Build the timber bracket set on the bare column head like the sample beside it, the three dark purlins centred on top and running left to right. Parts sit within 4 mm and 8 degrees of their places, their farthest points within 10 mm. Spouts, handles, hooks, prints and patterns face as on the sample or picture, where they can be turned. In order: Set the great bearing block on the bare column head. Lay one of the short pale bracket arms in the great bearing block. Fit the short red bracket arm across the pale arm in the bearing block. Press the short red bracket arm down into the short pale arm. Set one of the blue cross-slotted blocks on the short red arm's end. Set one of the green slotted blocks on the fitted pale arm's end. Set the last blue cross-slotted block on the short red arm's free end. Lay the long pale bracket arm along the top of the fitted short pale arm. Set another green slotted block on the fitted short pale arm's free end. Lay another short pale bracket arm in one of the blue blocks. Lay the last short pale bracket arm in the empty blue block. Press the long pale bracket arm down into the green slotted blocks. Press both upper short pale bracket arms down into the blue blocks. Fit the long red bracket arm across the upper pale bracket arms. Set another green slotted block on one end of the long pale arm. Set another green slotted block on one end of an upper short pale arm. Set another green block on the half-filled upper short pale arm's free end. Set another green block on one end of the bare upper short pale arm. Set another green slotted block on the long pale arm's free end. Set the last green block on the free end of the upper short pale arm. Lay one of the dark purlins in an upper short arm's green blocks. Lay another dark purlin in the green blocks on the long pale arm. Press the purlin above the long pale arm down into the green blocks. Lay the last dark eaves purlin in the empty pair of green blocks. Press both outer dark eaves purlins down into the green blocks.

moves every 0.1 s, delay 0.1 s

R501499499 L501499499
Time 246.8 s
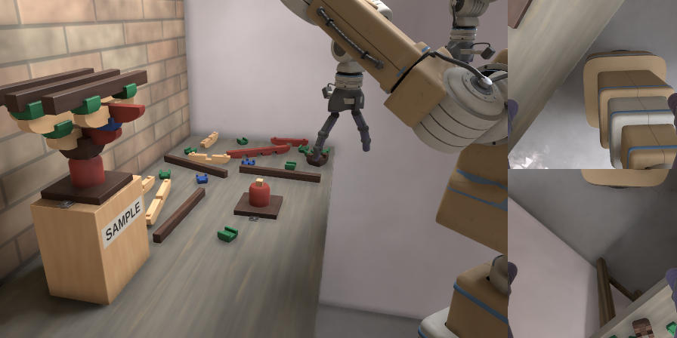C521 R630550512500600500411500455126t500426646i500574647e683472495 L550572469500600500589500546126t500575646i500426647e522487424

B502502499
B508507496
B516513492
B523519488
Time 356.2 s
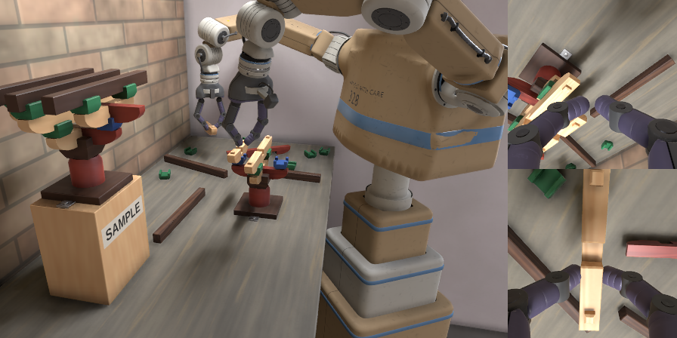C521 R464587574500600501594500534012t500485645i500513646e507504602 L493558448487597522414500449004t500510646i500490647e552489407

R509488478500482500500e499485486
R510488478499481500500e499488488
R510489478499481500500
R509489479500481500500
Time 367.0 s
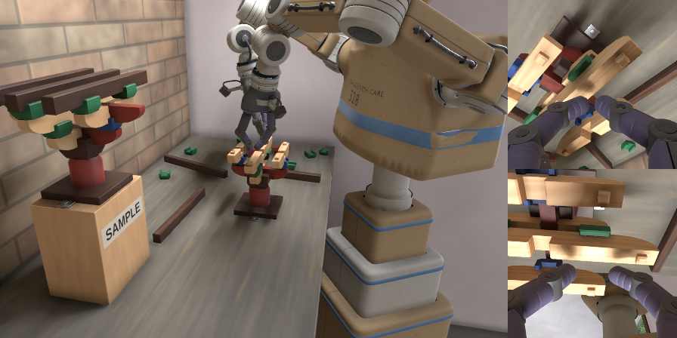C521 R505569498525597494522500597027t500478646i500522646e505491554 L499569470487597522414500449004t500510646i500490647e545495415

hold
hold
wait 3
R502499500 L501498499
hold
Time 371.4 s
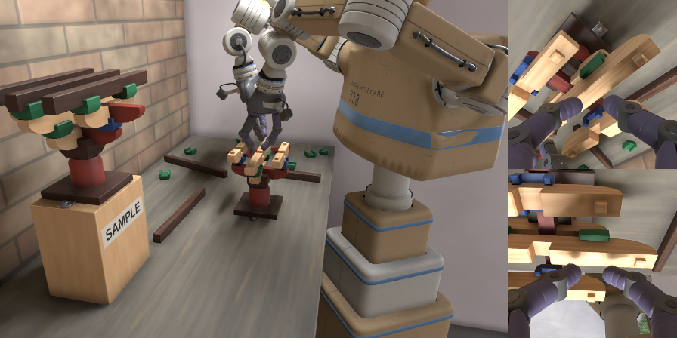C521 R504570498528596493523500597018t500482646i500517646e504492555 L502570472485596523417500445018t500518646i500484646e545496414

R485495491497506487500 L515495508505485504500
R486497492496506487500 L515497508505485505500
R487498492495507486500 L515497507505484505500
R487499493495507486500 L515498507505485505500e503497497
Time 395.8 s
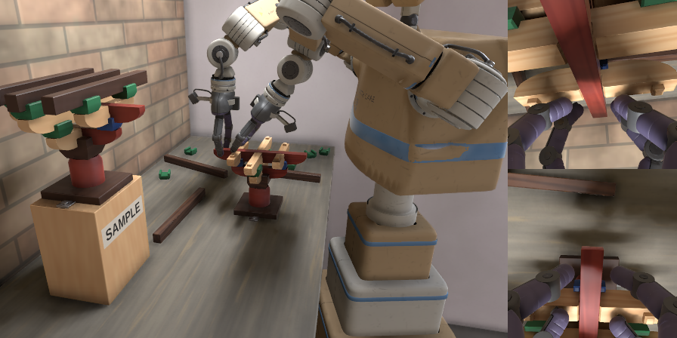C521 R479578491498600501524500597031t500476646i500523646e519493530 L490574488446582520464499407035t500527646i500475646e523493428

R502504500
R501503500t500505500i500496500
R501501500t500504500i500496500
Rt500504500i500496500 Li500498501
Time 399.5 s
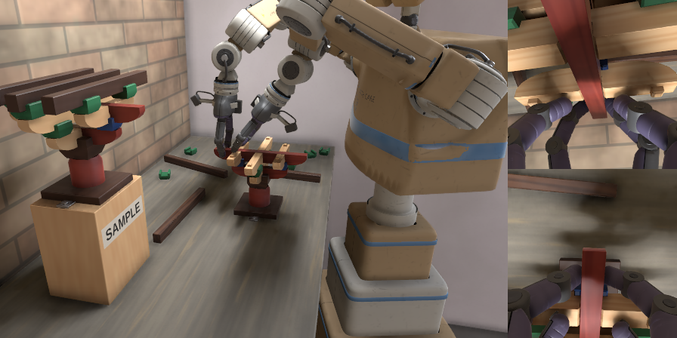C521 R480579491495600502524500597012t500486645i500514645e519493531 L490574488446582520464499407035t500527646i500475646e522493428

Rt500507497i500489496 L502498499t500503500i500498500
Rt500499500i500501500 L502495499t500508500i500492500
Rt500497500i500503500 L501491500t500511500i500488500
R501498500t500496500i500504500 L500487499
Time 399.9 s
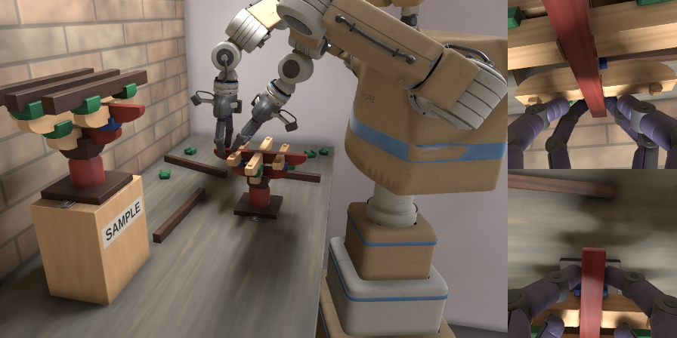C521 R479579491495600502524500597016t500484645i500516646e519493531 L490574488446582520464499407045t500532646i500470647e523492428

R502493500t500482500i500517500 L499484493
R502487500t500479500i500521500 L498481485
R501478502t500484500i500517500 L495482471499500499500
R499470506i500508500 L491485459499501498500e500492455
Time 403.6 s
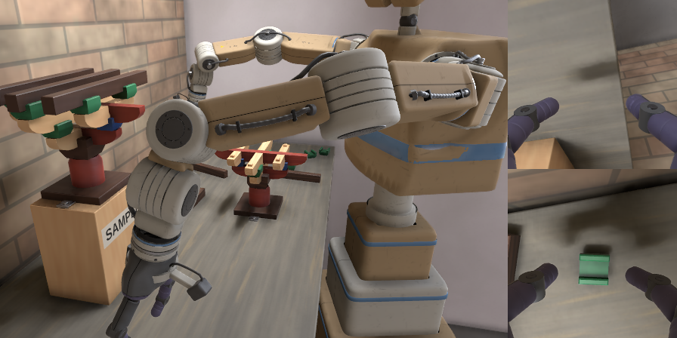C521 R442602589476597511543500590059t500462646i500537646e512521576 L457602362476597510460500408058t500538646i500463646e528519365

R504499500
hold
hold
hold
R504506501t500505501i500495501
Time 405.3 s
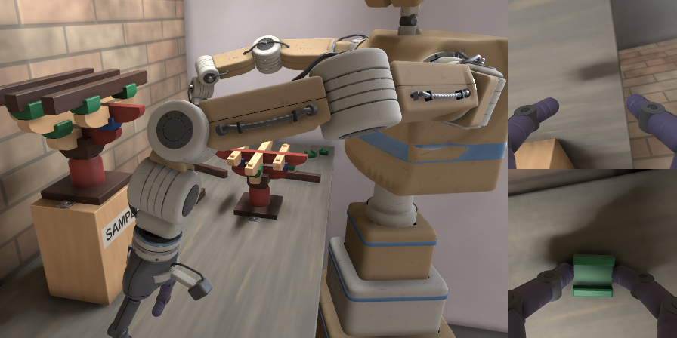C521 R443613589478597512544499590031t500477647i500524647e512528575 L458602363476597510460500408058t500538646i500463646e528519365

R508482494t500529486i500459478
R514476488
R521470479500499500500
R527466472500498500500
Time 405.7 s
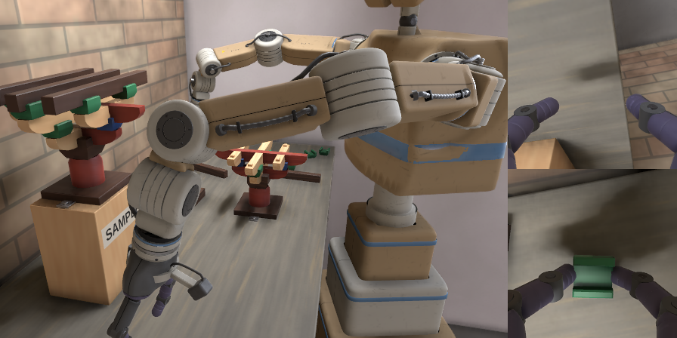C521 R445606587477597512544499590027t500479645i500522646e514522580 L457602363476597510460500408058t500538646i500463646e528519365

R529466468499497500500
R530468467499497499500
R531469465500497499500e507474500
R532470464500497499500e507469495
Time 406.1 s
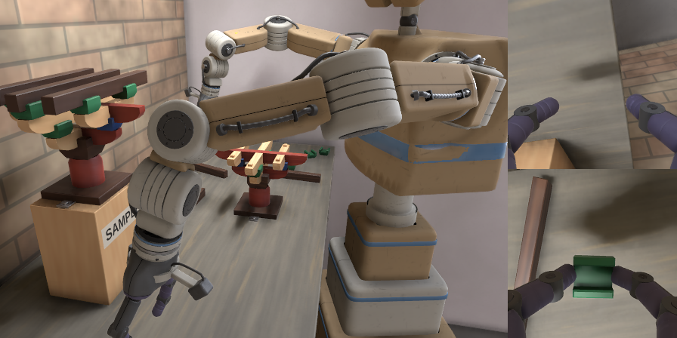C521 R456593574476596511540500592027t500479645i500522646e520511588 L458602363476597510460500408058t500538646i500463646e528519365

R533472463499496499500e506469491
R533473463499496499500e506470488
R533476463500496498500e505472485
R533477463500496498500e505473482
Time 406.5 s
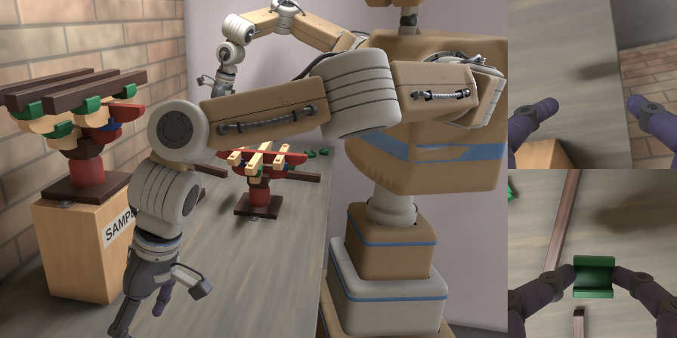C521 R469581558475596509535500594027t500479645i500522646e524498587 L458602363476597510460500408058t500538646i500463646e528519365

R534479462500496499500e505475481
R535480461499496499500e503479480
R534482460499496499500e504478477
R535484459499496499500e505476472
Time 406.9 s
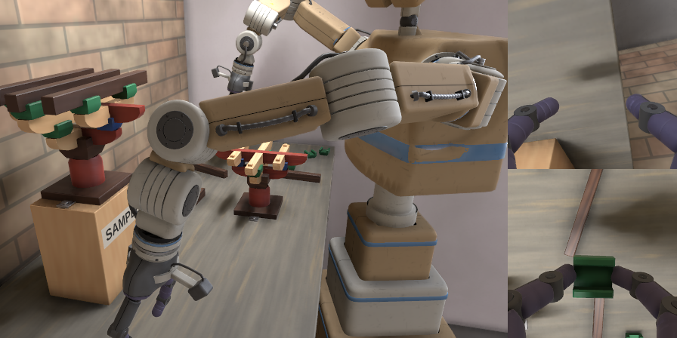C521 R482572543474596508529500596027t500479645i500522646e527487580 L458602362476597510460500408058t500538646i500463646e528519365

R536487459500496499500e504479470
R535489460500497499500e502485470
R535493460e500489467
R535497461499498499500e500491466
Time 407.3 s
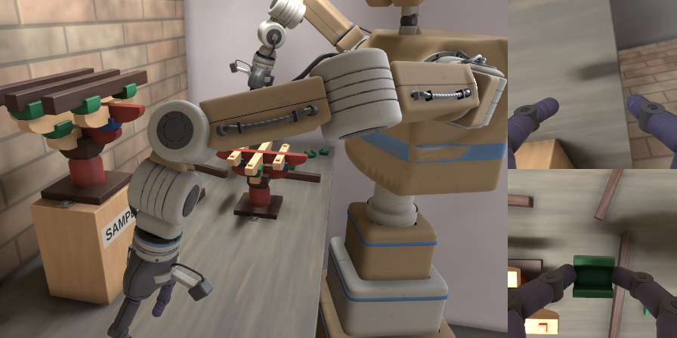C521 R496566525473596507524500597027t500479645i500522646e529478568 L458602362476597510460500408058t500538646i500463646e528519365

R530502467
R522506477
R513507487
R505505495
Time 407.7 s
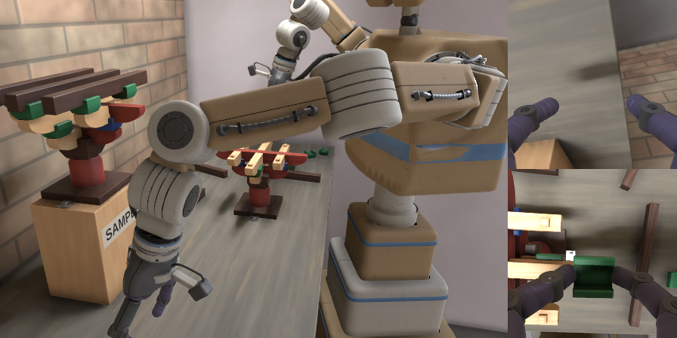C521 R508567511474596506523500597027t500479645i500522646e529475555 L458602362476597510460500408058t500538646i500463646e528519365

hold
R501499501500500499500
hold
hold
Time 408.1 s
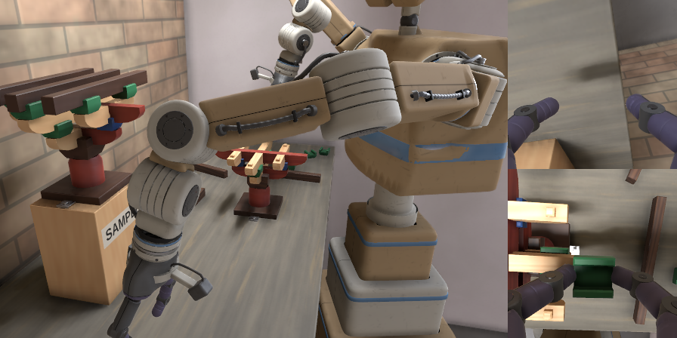C521 R509569509475597506523500597027t500479645i500522646e528476553 L458602363476597510460500408058t500538646i500463646e528519365

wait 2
R501500502
R500500502
R500499502
hold
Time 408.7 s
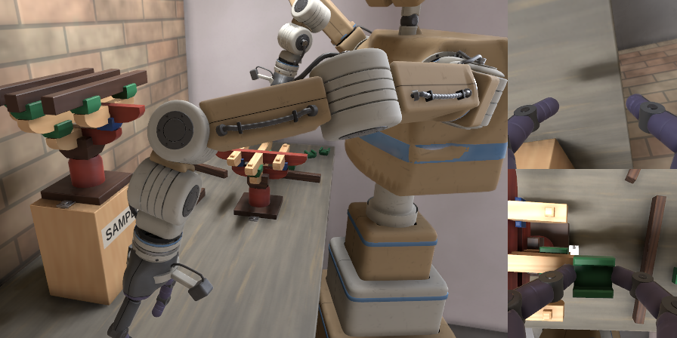C521 R509569509475597506523500597027t500479645i500522646e528476554 L458602362476597510460500408058t500538646i500463646e528519365

hold
R501504501500501500500
R502509500500502500500
R502509500
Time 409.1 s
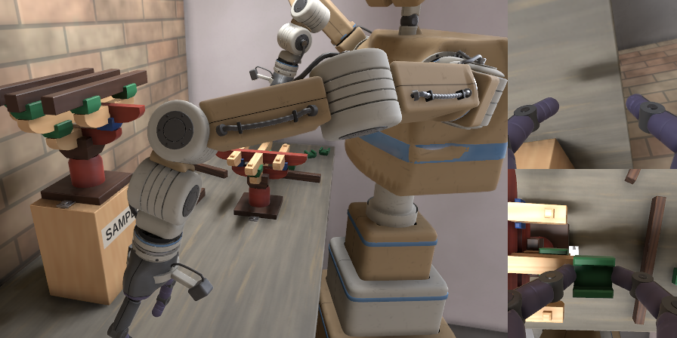C521 R509570510475597506523500597027t500479645i500522646e527477553 L458602362476597510460500408058t500538646i500463646e528519365

R501507500
R501503501
hold
hold
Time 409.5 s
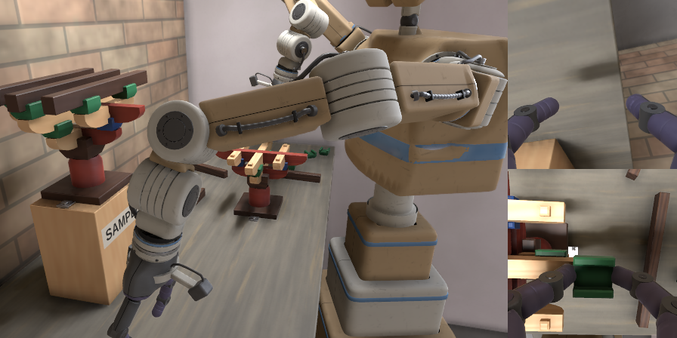C521 R509573509475597507524500597027t500479645i500522646e526478552 L458602362476597510460500408058t500538646i500463646e528519365

hold
Rt500514495i500478492
Rt500499500i500499500
Rt500498500i500502500
Rt500496500i500504500
Rt500490500i500510500
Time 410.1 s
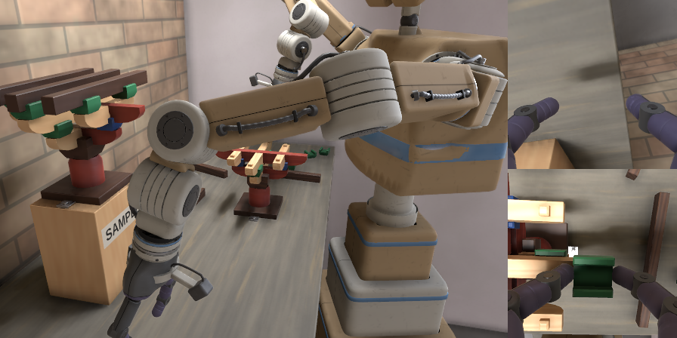C521 R509573509475597506524500597032t500476645i500524646e526478552 L458602362476597510460500408058t500538646i500463646e528519365

Rt500485500i500514500
Rt500489500i500511500
Ri500506500
hold
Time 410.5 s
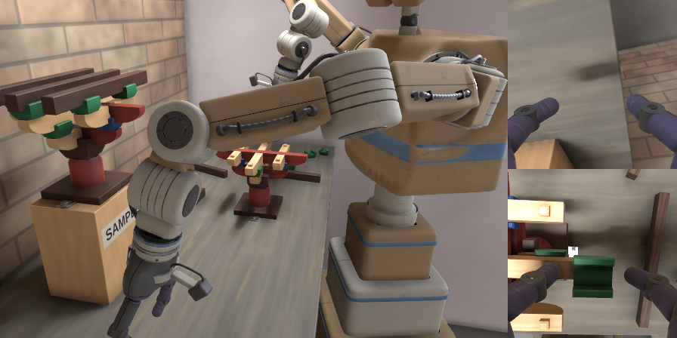C521 R509573509475597506524500597058t500463646i500537646e526478552 L458602362476597510460500408058t500538646i500463646e528519365

hold
R501496501
R502490501
R502482502
R502474504
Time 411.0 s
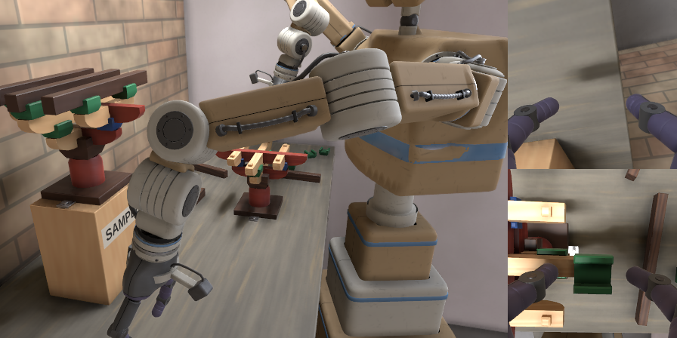C521 R509570509475597506524500597059t500462646i500538647e526477552 L458602362476597510460500408058t500538646i500463646e528519365

R506471512500500498500
R511472522500500496500
R515482533499500494500e515495538
R517495540498501492500
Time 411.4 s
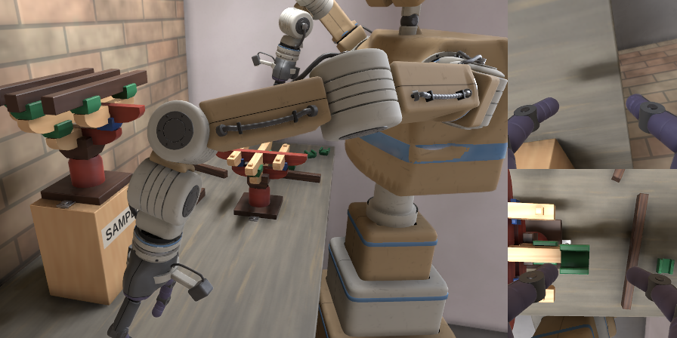C521 R512559516478597506524500597059t500462646i500538647e532473561 L458602362476597511460500408058t500538646i500463646e528519365

R518508543497501490500
R518519543497501488500
R517527539497501486500
R515532535497501486500
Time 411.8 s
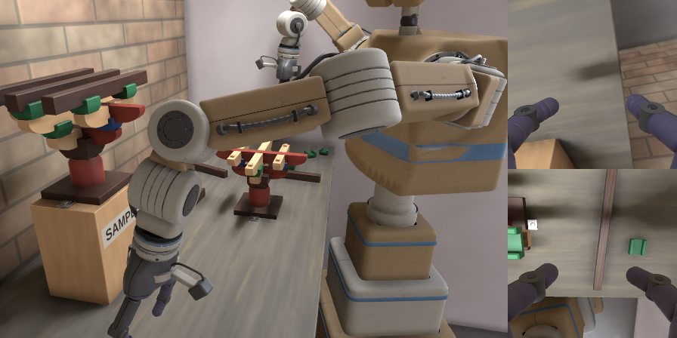C521 R519564533494600501525501597059t500462646i500538647e536478582 L458602363476597510460500408058t500538646i500463646e528519365

R514536533497501486500e497532531
R513538530497501487500
R512541527497500489500
R510544525498500490500
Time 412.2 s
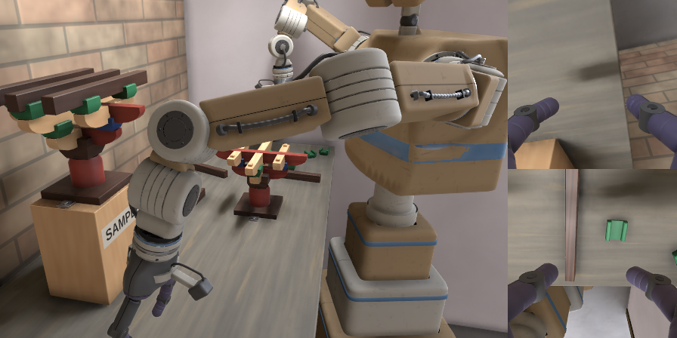C521 R525580546514599496526500596059t500462646i500538647e535492596 L458602363476597510460500408058t500538646i500463646e528519365

R509543520498501492500
R506538514499501495500
R504529509500500498500
R503521505
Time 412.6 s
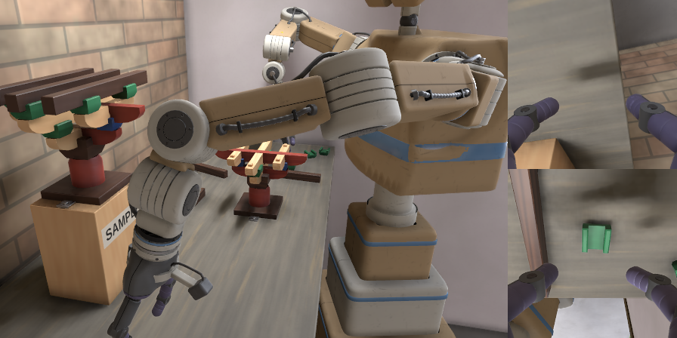C521 R529598554525597493527500596059t500462646i500538647e533506602 L458602363476597510460500408058t500538646i500463646e528519365

R502511501
hold
hold
hold
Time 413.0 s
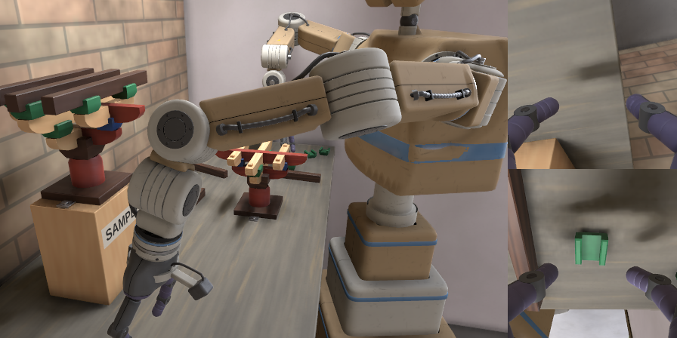C521 R529603554525597493527500596059t500462646i500538647e532510603 L458602363476597510460500408058t500538646i500463646e528519365

hold
hold
R500499499
Re498497498
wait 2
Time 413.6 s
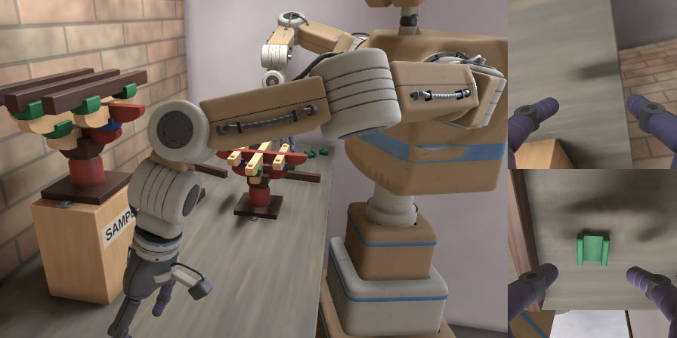C521 R529603554524597493527500596059t500462646i500538647e532509602 L458602363476597510460500408058t500538646i500463646e528519365

hold
R502506500499500499500t500505500i500495500
R502513500
R502517500i500495500
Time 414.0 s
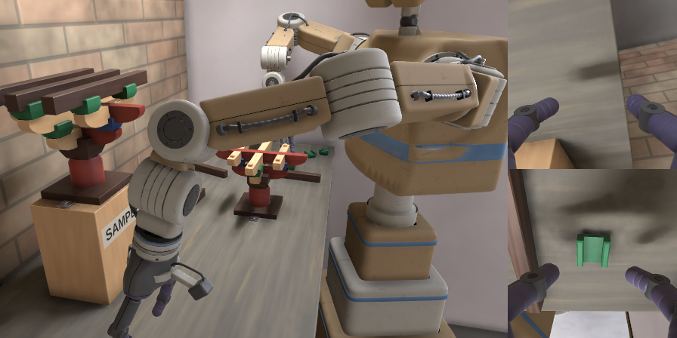C521 R529605554525596493527500596055t500464646i500536647e532510602 L458602363476597510460500408058t500538646i500463646e528519365

R502517500500501500500t500504500i500495500e494516498
R501514500t500504500i500495500e496517500
R501510501t500504500i500495500e498511501
Rt500504500i500495500
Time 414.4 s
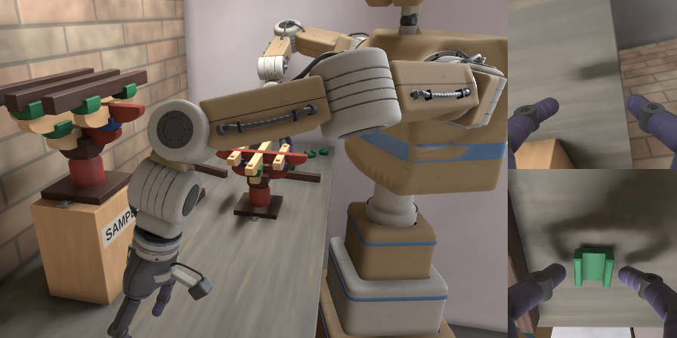C521 R529612554526596492528500596044t500469646i500530647e529516602 L458602363476597510460500408058t500538646i500463646e528518365

Rt500504500i500495500
R501499500t500504500i500495500
Rt500504500i500495500
Rt500504500i500495500
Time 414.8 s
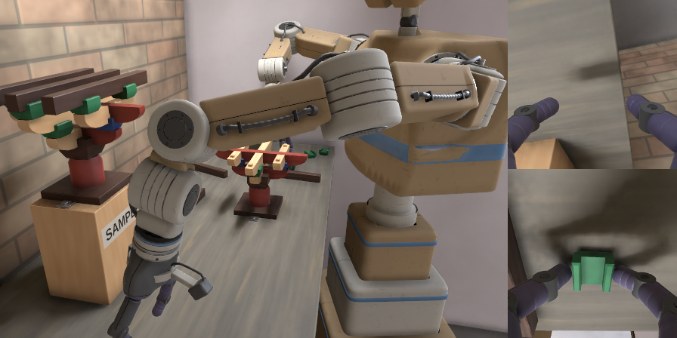C521 R529612554526596492528500596033t500474646i500524647e530517602 L458602363476597510460500408058t500538646i500463646e528519365

Rt500501500i500498500
Rt500509497i500485495
R501498500t500520492i500470486
R501493500t500528487i500460477
R501486500i500462479
R501475500500501500500t500528488i500461479
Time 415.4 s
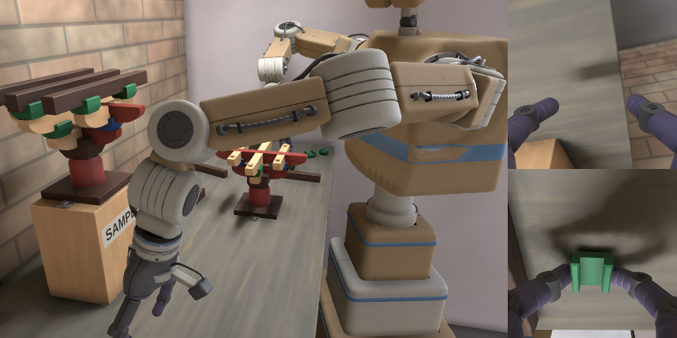C521 R529611554526596492528500596027t500477645i500521646e530517602 L458602363476597510460500408058t500538646i500463646e528519365

R500466498500503500500t500527488
R498457495500506500500
R496450491500509500500
R494450486500513499500e506473495
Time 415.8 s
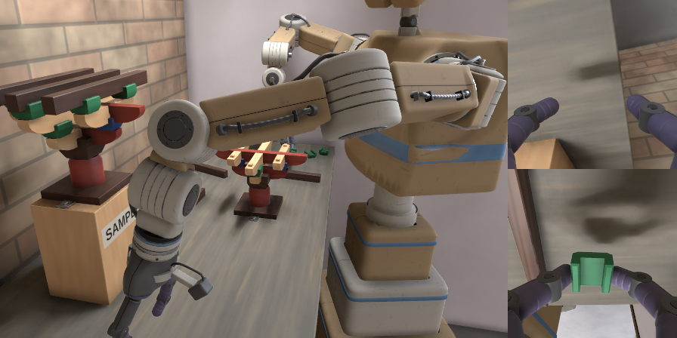C521 R529598553524597491532501595027t500478645i500521646e534510604 L458602363476597510460500408058t500538646i500463646e528519365

R492454483500515499500e504474492
R490459480500517499500
R490464479500518499500
R489468478500518500500
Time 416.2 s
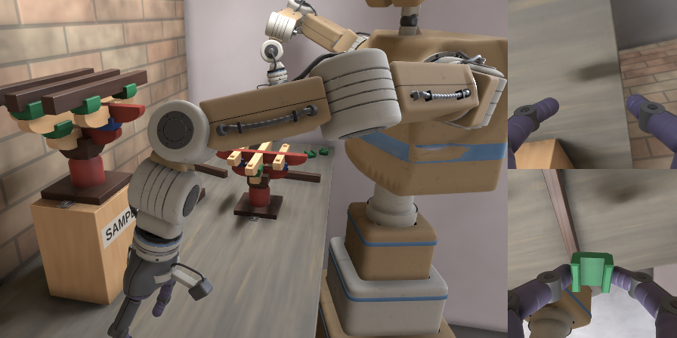C521 R525579546522597486551500586027t500478645i500521646e537499602 L458602363476597510460500408058t500538646i500463646e528519365

R488472476500518500500
R488475475500518500500
R487477474500519500500
R487481475499519500500
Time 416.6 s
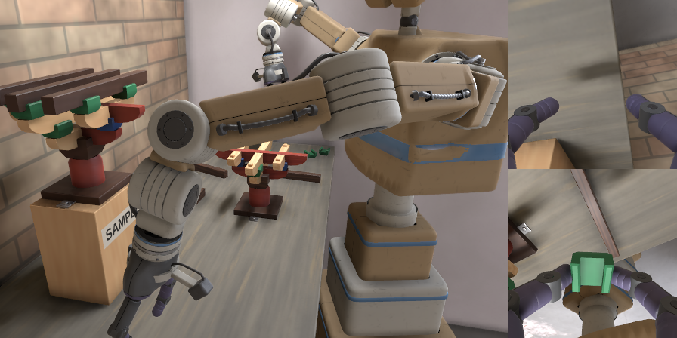C521 R519567536518597481572500569027t500478645i500521646e535493596 L458602363476597510460500408058t500538646i500463646e528519365

R487483474499518500500
R487486473500518500500
R486488472500518500500e490491478
R485489471499518500500e490492478
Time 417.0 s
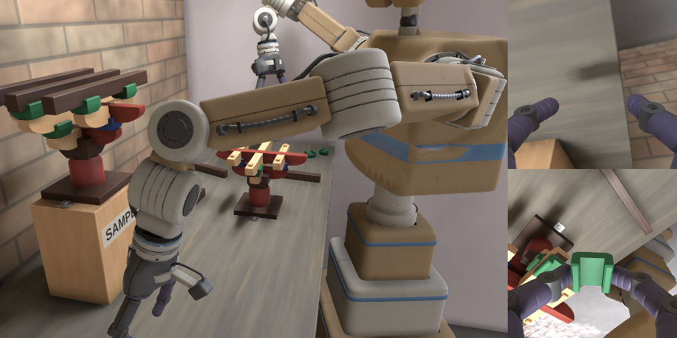C521 R513560524512597477588500547027t500478645i500521646e531489589 L458602363476597510460500408058t500538646i500463646e528519365

R484491470499519501500
R484494469500519501500
R485496468500518500500
R483497466500518500500
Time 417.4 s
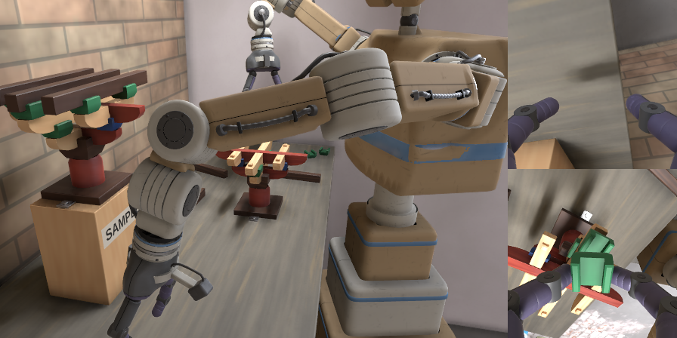C521 R506556511506597475598500521027t500478645i500521646e527486579 L458602362476597510460500408058t500538646i500463646e528519365

R482500465499518501500
R480504462499518501500
R480507461500516501500
R479512459500514501500
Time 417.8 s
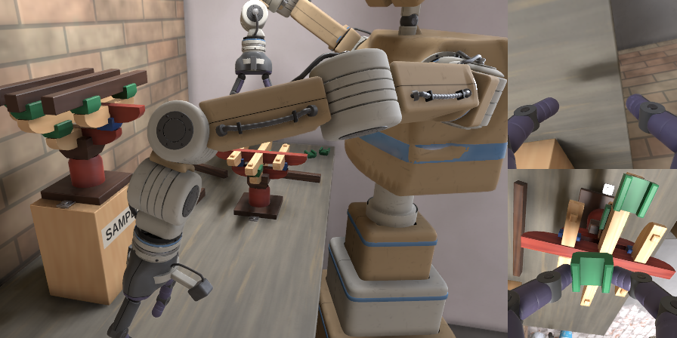C521 R497557495499597474600499495027t500478645i500521646e521486564 L458602362476597510460500408058t500538646i500463646e528519365

R479516459499512501500
R482519466499508501500
R486519476499505501500
R492514487
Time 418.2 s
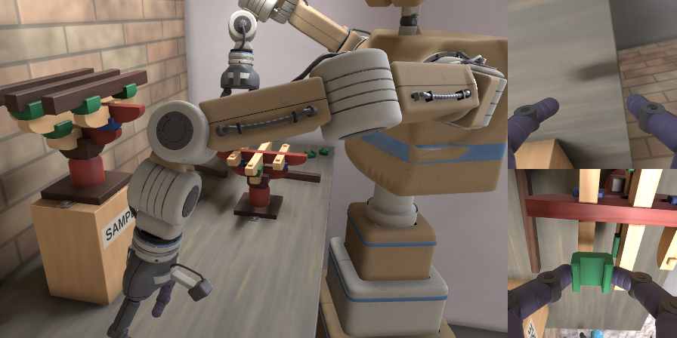C521 R488563479495597475598499478027t500478645i500521646e517491545 L457602362476597510460500408058t500538646i500463646e528518365

R498508495
R501503500
L502498501
hold
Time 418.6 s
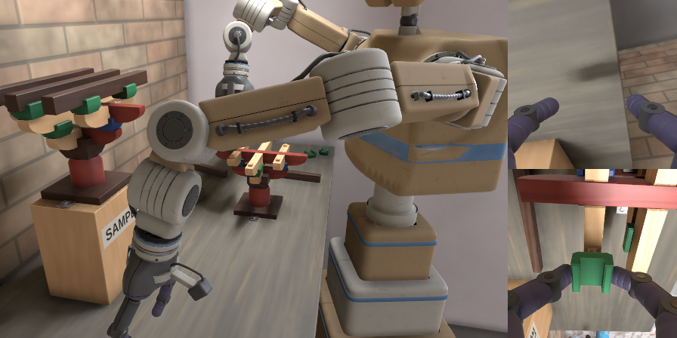C521 R486568475494597475597500476027t500478645i500521646e516494541 L458602362476597510460500408058t500538646i500463646e528518365

hold
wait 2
R502499502
R502499503
hold
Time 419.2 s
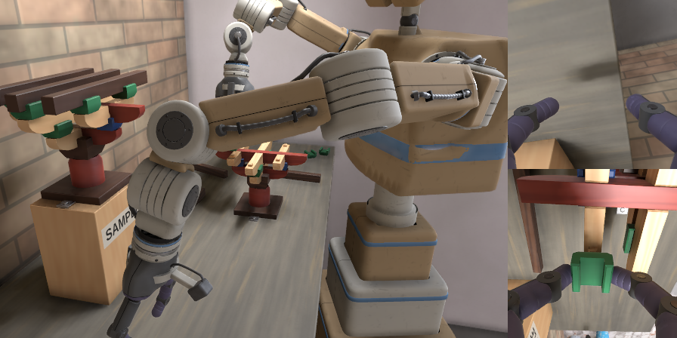C521 R486568475494596474597500476027t500478645i500521646e516494542 L457602362476597510460500408058t500538646i500463646e528518365

hold
hold
R502503501
R502507500500501501500
R501508500
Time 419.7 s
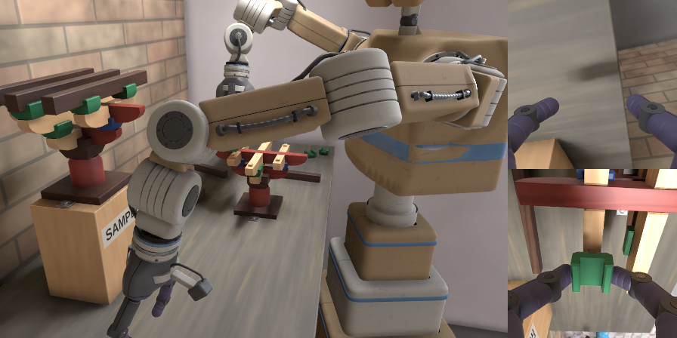C521 R486569475494597475597500476027t500478645i500521646e516494542 L458602362476597510460500408058t500538646i500463646e528518365

R501506501
R502504502
hold
hold
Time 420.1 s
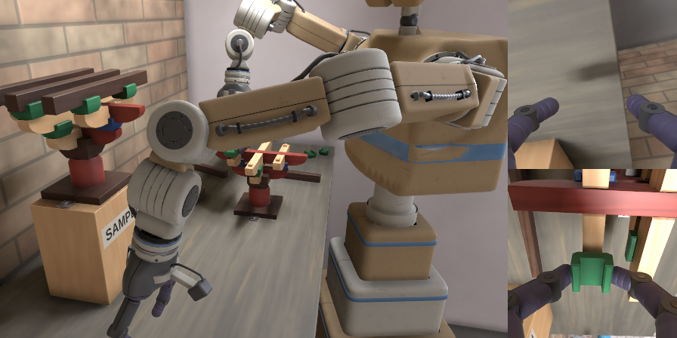C521 R486572475493596475597501476027t500478645i500521646e515496542 L457602362476597510460500408058t500538646i500463646e528518365

hold
Rt500514495i500479492 L505494504
Rt500499500i500499500 L510489508
Rt500498500i500502500 L516483513
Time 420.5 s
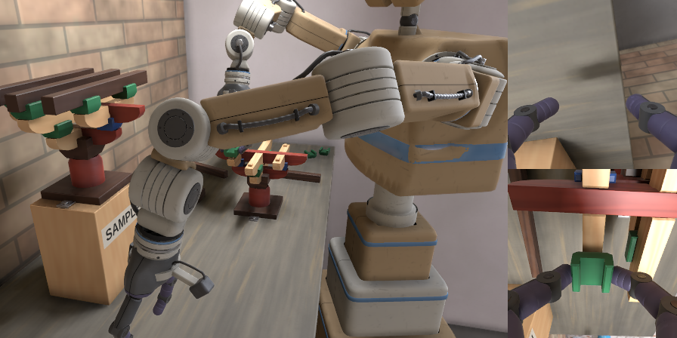C521 R486572475493596475597501476027t500477645i500521646e515496542 L458601363476597510460500408058t500538646i500463646e528518365

R501498501t500496500i500504500 L521477517
R501493501t500490500i500511500 L527470522
R502487501t500485500i500516500 L530466525
R502478502t500490501i500512500e507487496 L532464527
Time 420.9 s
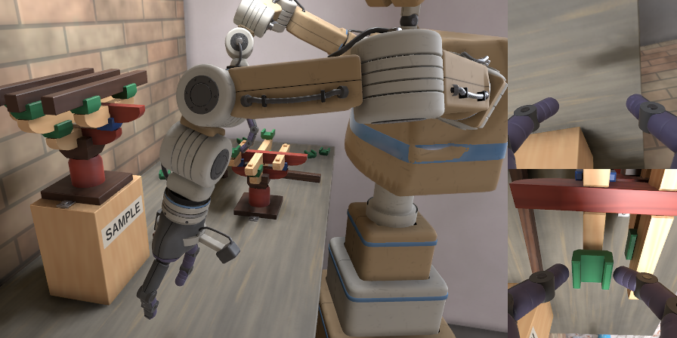C521 R486570475493596475597501475043t500469645i500529646e515496542 L467591370475596510460499408058t500538646i500463646e537512357

R501472503t500496501i500506500e510483496 L533463528
R499472507 L533464527e515481496
R497477513 L532464527e515476499
R496489518 L533464528e515473502
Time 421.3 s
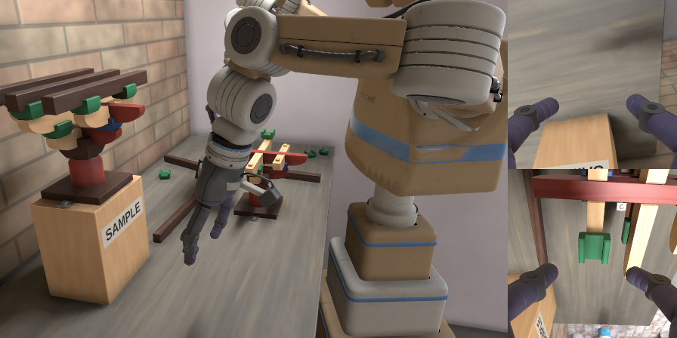C521 R485560476493596475597501476059t500462646i500537646e518489542 L481576381475596510460499408058t500538646i500463646e546505352

R495502520 L532465527e514474504
R496507517 L529468525e513476505
R498507512 L524473521e510481505
R500504506 L518481514
